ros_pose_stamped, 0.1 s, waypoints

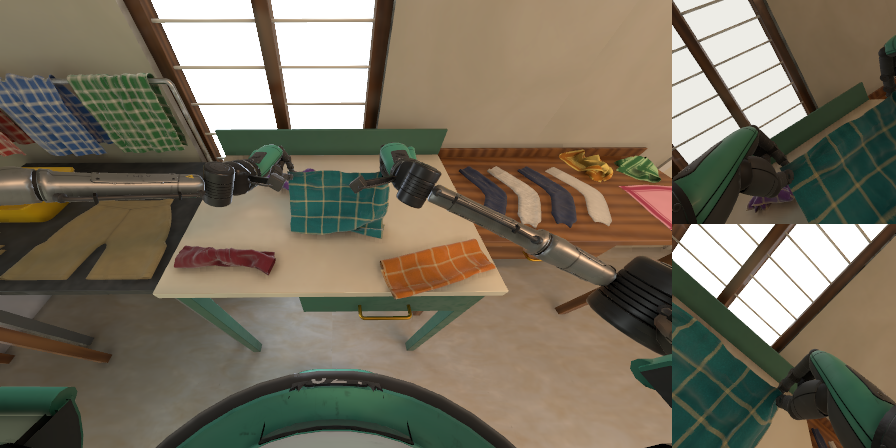R 582 -128 1023, 51 -5 -86, 86 7 50, 0, tips 12 41 124, 19 51 125, 6 45 63, -10 43 56, -22 41 51. L 578 123 1021, 45 -30 -84, -85 16 -50, 0, tips 15 -41 124, 16 -56 125, 7 -45 63, -10 -43 56, -22 -42 51. Base. Head 0 48. Camera 95 0 1394, 64 0 -77, 0 -100 0
right_pose: {position: {x: 0.5823, y: -0.1278, z: 1.0234}, orientation: {x: 0.662, y: 0.702, z: 0.163, w: 0.208}}
right_gripper: {position: 0.0000}
right_thumb: {thumb_x: 0.0116, thumb_y: 0.0413, thumb_z: 0.1245}
right_index: {index_x: 0.0185, index_y: 0.0505, index_z: 0.1254}
right_middle: {middle_x: 0.0065, middle_y: 0.0448, middle_z: 0.0628}
right_ring: {ring_x: -0.0097, ring_y: 0.0432, ring_z: 0.0556}
right_little: {little_x: -0.0219, little_y: 0.0415, little_z: 0.0506}
left_pose: {position: {x: 0.5777, y: 0.1228, z: 1.0207}, orientation: {x: -0.593, y: 0.755, z: -0.265, w: 0.087}}
left_gripper: {position: 0.0000}
left_thumb: {thumb_x: 0.0149, thumb_y: -0.0414, thumb_z: 0.1239}
left_index: {index_x: 0.0161, index_y: -0.0558, index_z: 0.1251}
left_middle: {middle_x: 0.0066, middle_y: -0.0452, middle_z: 0.0629}
left_ring: {ring_x: -0.0100, ring_y: -0.0433, ring_z: 0.0555}
left_little: {little_x: -0.0220, little_y: -0.0419, little_z: 0.0508}
base: {forward: 0.0000, left: 0.0000, turn_left: 0.000}
head: {pan: 0.001, tilt: 0.839}

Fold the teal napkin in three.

right_pose: {position: {x: 0.5848, y: -0.1277, z: 1.0351}, orientation: {x: 0.665, y: 0.698, z: 0.160, w: 0.211}}
right_thumb: {thumb_x: 0.0167, thumb_y: 0.0545, thumb_z: 0.1195}
right_index: {index_x: 0.0193, index_y: 0.0383, index_z: 0.1203}
right_middle: {middle_x: 0.0065, middle_y: 0.0446, middle_z: 0.0635}
right_ring: {ring_x: -0.0098, ring_y: 0.0434, ring_z: 0.0555}
right_little: {little_x: -0.0214, little_y: 0.0411, little_z: 0.0513}
left_pose: {position: {x: 0.5798, y: 0.1229, z: 1.0320}, orientation: {x: -0.597, y: 0.754, z: -0.262, w: 0.085}}
left_thumb: {thumb_x: 0.0162, thumb_y: -0.0517, thumb_z: 0.1203}
left_index: {index_x: 0.0174, index_y: -0.0463, index_z: 0.1218}
left_middle: {middle_x: 0.0066, middle_y: -0.0452, middle_z: 0.0627}
left_ring: {ring_x: -0.0103, ring_y: -0.0428, ring_z: 0.0556}
left_little: {little_x: -0.0214, little_y: -0.0411, little_z: 0.0515}
base: {forward: -0.0001, left: 0.0000, turn_left: 0.000}
